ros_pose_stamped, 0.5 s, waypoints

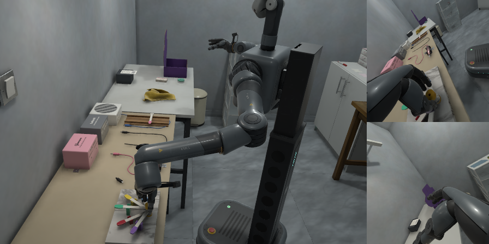R 505 -376 386, 88 40 -25, 43 -90 10, 96, tips 17 -13 122, 29 106 123, 6 107 125, -18 107 121. L 178 658 73, 0 0 -100, -71 70 0, 35, tips 17 -21 124, 26 -72 124, 6 -72 124, -13 -41 65. Camera -317 1296 818, 45 -76 -46, -85 -53 5
right_pose: {position: {x: 0.5045, y: -0.3760, z: 0.3855}, orientation: {x: -0.765, y: -0.205, z: -0.603, w: 0.099}}
right_gripper: {position: 0.0960}
right_thumb: {thumb_x: 0.0168, thumb_y: -0.0127, thumb_z: 0.1219}
right_index: {index_x: 0.0291, index_y: 0.1060, index_z: 0.1235}
right_middle: {middle_x: 0.0056, middle_y: 0.1070, middle_z: 0.1246}
right_ring: {ring_x: -0.0180, ring_y: 0.1068, ring_z: 0.1211}
left_pose: {position: {x: 0.1779, y: 0.6583, z: 0.0732}, orientation: {x: 0.386, y: -0.922, z: -0.002, w: 0.001}}
left_gripper: {position: 0.0351}
left_thumb: {thumb_x: 0.0175, thumb_y: -0.0206, thumb_z: 0.1238}
left_index: {index_x: 0.0259, index_y: -0.0724, index_z: 0.1243}
left_middle: {middle_x: 0.0056, middle_y: -0.0721, middle_z: 0.1244}
left_ring: {ring_x: -0.0132, ring_y: -0.0406, ring_z: 0.0653}

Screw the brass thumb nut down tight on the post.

right_pose: {position: {x: 0.5052, y: -0.3758, z: 0.3854}, orientation: {x: -0.765, y: -0.205, z: -0.602, w: 0.099}}
left_pose: {position: {x: 0.1783, y: 0.6586, z: 0.0730}, orientation: {x: 0.402, y: -0.915, z: -0.002, w: -0.002}}
left_gripper: {position: 0.0356}
left_thumb: {thumb_x: 0.0174, thumb_y: -0.0207, thumb_z: 0.1238}
left_index: {index_x: 0.0264, index_y: -0.0724, index_z: 0.1243}
left_middle: {middle_x: 0.0056, middle_y: -0.0726, middle_z: 0.1237}
left_ring: {ring_x: -0.0133, ring_y: -0.0403, ring_z: 0.0668}
